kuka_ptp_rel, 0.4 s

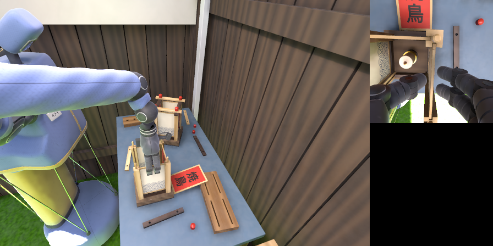R joints 139 41 -132 124 -68 24 -121, 632 -268 1017, 2 -4 -100, 27 -96 5, 15, tips 0 -19 177, 15 18 179, -15 18 178. Torso joints 591. Base. Camera 735 -776 1626, 4 80 -60, 100 -1 5

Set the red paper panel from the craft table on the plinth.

PTP_REL {A1 0.12, A2 0.05, A3 0.04, A4 -0.03, A5 -0.11, A6 0.12, A7 -0.09}
GRIP(18.4)
SET_thumb({thumb_x 0.0, thumb_y 0.8, thumb_z -0.9})
SET_index({index_x 0.0, index_y -1.0, index_z -1.0})
SET_middle({middle_x 0.0, middle_y -0.9, middle_z 0.0})
